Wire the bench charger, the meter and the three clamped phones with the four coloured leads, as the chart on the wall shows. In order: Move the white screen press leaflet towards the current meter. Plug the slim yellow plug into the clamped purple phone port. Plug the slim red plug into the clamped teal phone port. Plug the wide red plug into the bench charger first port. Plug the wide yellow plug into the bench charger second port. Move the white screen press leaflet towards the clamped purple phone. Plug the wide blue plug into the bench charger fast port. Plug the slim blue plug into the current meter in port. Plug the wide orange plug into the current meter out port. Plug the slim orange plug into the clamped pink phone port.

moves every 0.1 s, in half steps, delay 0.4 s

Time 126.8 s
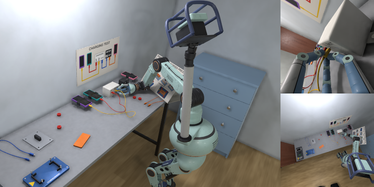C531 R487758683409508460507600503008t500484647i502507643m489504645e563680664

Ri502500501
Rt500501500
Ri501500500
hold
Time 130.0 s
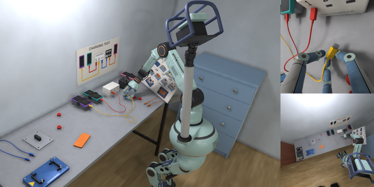C531 R504762670456586475574550545008t500487645i510506645m490506645e563640639

R496506499518496468500
R498504503518496471500
R498502503515498478500
R499502504510500487500t500494500i505503500m495504500
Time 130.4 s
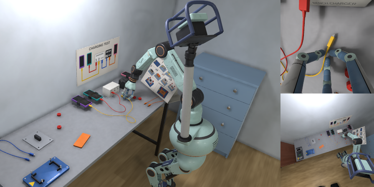C531 R504764669480597488582523552014t500485646i513508647m487507647e558640634

R500500503507500495500t500490500i509505500m491505500
Rm492505500
R500500500
hold
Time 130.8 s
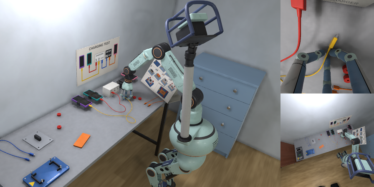C531 R504764670498600498583502555014t500485646i513508647m487507647e553642631

hold
hold
hold
hold
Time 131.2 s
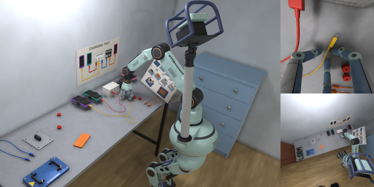C531 R504764670500600500583500555033t500475646i521512647m479512647e553642631

R500496500
R500490500
R500484500
R500480500
R500480500
R500482500
R500490500
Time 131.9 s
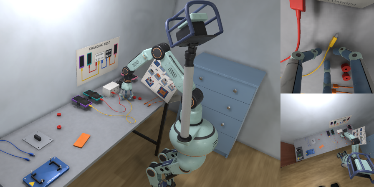C531 R504763670500600500583500555034t500475646i522513647m478513647e554641630

hold
hold
R494500511516498502500t500504500i496497500m504498500
R485498522531494506500
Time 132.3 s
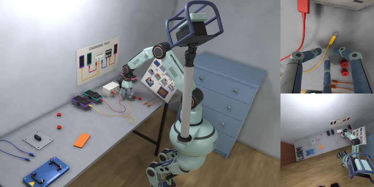C531 R504759670500600500583500555034t500475646i522513647m478513647e555639629

R479494524534492512500t500502500i498499500m502499500
R478494521530492514500t500503499i495497498m505497498
R486496512518496509500t500499500i499500500m500499500
Rt500503499i495498498m504498498
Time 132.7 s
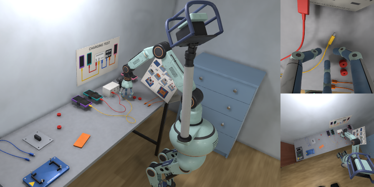C531 R503759672498600508583497556031t500477646i520512647m480512647e555638627

Rt500504499i494497498m505497498
hold
R500502500t500503499m504498499
R500512500t500498501i505503502m496502502
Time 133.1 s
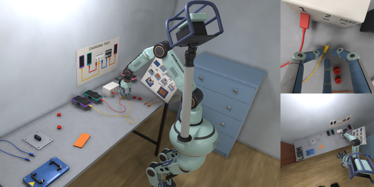C531 R499758676491596525581493559024t500479646i517510646m483510646e555636625

R500520500t500497502
R500524500
R500522500
R500512500
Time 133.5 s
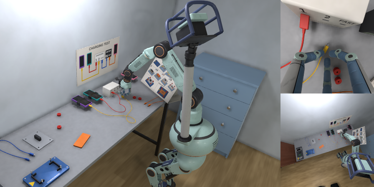C531 R499758676490596525581493559014t500483645i511507644m488507644e555637625

hold
hold
hold
R500504500
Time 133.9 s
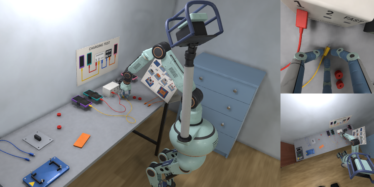C531 R499763676491596525581493559023t500480647i517510646m483510646e553639626

R500506500
R500508500
R500506500
R500506500
R500506500
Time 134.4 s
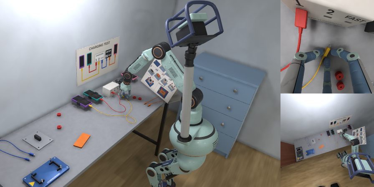C531 R499764676491596525581493559024t500480647i517510646m483510646e553639627

R500500500m499501501
hold
hold
hold
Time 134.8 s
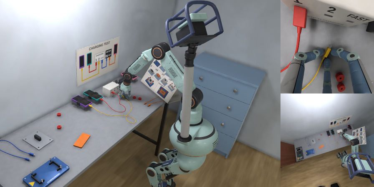C531 R499765676491596525581493559023t500480647i517510646m484509646e553640627

Rm498501501
hold
Rt500506500i496498500m503498501
R500500500499498502500
R499502502t500506499i496497500m504498500
Rt500506500i496497500m505497500
Rt500503500i496497500m505497500
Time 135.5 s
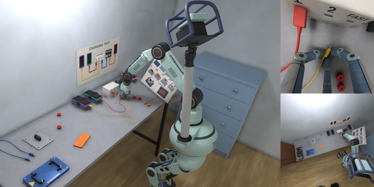C531 R499764676491596525581493559022t500481647i516510646m484510646e553640627

Rt500500499i501500500
Rt500499499m505496499
Rm506496499
Rt500503499i496497498m503497498
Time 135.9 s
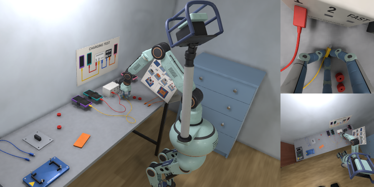C531 R499765676490596524580493560012t500487647i513508647m488508647e553640627

R500502500t500507497i492495496m506496496
Rt500509496i490494495m507495494
R500498500t500507497i494496497m505496496
R500496500
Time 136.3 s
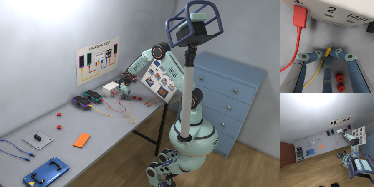C531 R499765676490596524580493560011t500485647i513508647m492505647e553640627

R500492500
R500490500
R500486500
R500484500
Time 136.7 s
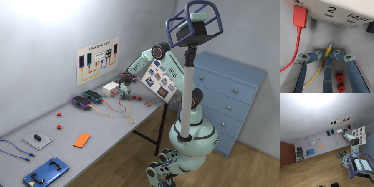C531 R499765676490596524580493560006t500486647i509506645m494506645e553640627

R500486500
R500488500
hold
R500498500
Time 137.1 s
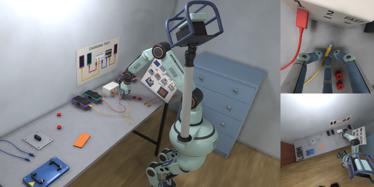C531 R499762676490596524580493560006t500486647i509506645m494506645e554638626

hold
hold
R500484500t500510496i492494496m508493495
R502468501498500499500t500514493i487491492m514490491
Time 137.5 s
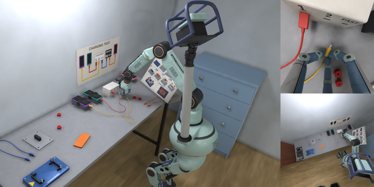C531 R499760676490596524580493560006t500486647i509506645m494506645e555637626

R518458504487504494500t500514493m514490490
R533456503471508492500t500514493i487491492
R535476492447506499500t500515492i487491491m515489489
R525498479429500510500t500517491i485489489m517488487
R506506467420496526500t500519489i482488487m519487485
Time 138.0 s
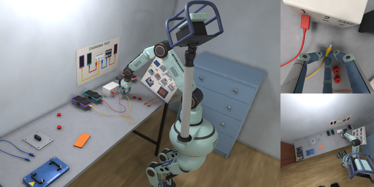C531 R500754677492597521581494559004t500487647i507506644m495506645e558634625

R492504455421494542500t500520489i481488486m520486484
R486498456428498553500
R485494460434502560500
R488490473444510568500
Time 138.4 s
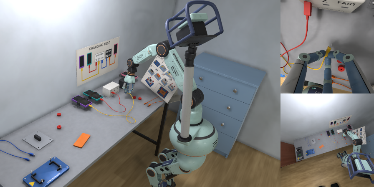C531 R506752672488598482581520555003t500487646i507506644m495505645e561636632

R493488489450520573500
R498488516462532574500
R497494539474538569500
R494512549485534552500
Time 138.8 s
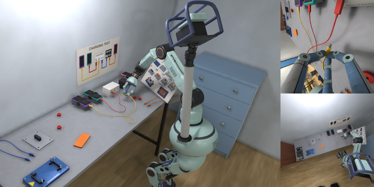C531 R501749661450559437557578528003t500488646i506506644m495506645e564649649

R487530546492526532500
R484536530496514518500
R485532516
R491518505t500517491i485489489m517487487
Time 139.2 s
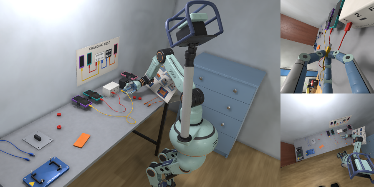C531 R500746666420518443520598503003t500488646i506506644m495506645e567659658

R497506500500502500500t500514493i488491492m513490491
hold
hold
R492506507498502499500t500518490i484489488m517487486
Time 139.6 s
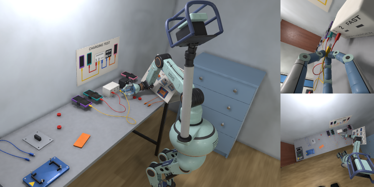C531 R496753673414507450509600500003t500488646i506506644m495506645e565673663

R483512512i483488487m518487485
R472520516497504498500t500519489
R464524520497506498500
R468522518t500520489i481487486m520486485
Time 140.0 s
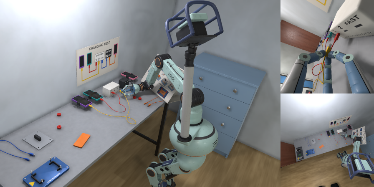C531 R496753673413507451509600499004t500487647i507506645m495506645e565672663

R479516514498504499500t500522487i479486483m522484481
R489508507t500521488i480487484m521485483
Rt500518490i483488487m518487486
hold
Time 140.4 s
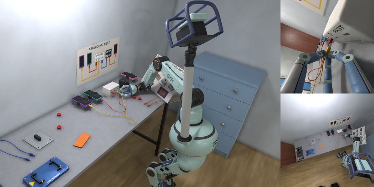C531 R490757676412508453510599497003t500488647i507506644m495506645e563678664

hold
R499496507498500499500
R498496512
R498498509
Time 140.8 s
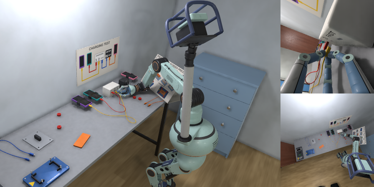C531 R488759678412508454511599496003t500488647i507506644m495506645e562681664

R498500503
R496500499
R494500498
hold
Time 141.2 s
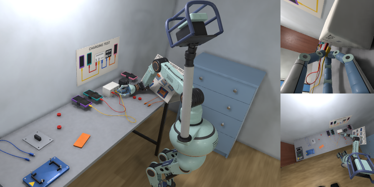C531 R487758679412508454511599496003t500488647i507506644m495506645e562681664

R497500498
R497500500
R495500503
R496500505
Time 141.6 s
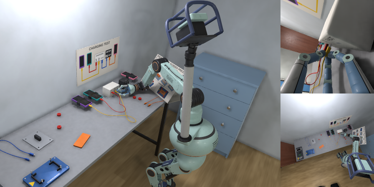C531 R486758679412508454511599496003t500488647i507506644m495506645e562681664

R495500506t500521488i480486485m521485483
R493500505t500523486i478485482m524484480
R493500505t500525484i476484479m526482476
hold
